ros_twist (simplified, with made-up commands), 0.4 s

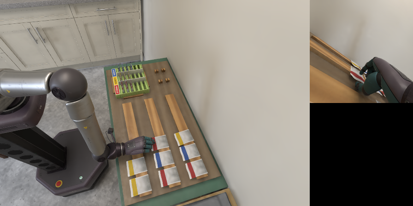R 595 -251 41, 69 -2 -72, 72 -2 69, 13, tips 15 27 124, 15 67 125, 6 43 74, -10 41 66, -21 39 59. Base. Camera 519 -515 808, 18 54 -82, 96 -26 3

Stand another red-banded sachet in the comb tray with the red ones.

twist: {linear: {x: 0.030, y: 0.000, z: -0.003}, angular: {x: 0.00, y: 0.00, z: 0.00}}
gripper: {position: 0.013}
thumb: {thumb_x: 0.000, thumb_y: 0.000, thumb_z: 0.000}
index: {index_x: 0.000, index_y: 0.000, index_z: 0.000}
middle: {middle_x: 0.000, middle_y: 0.000, middle_z: 0.000}
ring: {ring_x: 0.000, ring_y: 0.000, ring_z: 0.000}
little: {little_x: 0.000, little_y: 0.000, little_z: 0.000}
cmd_vel: {linear: {x: 0.000, y: 0.000}, angular: {z: 0.000}}
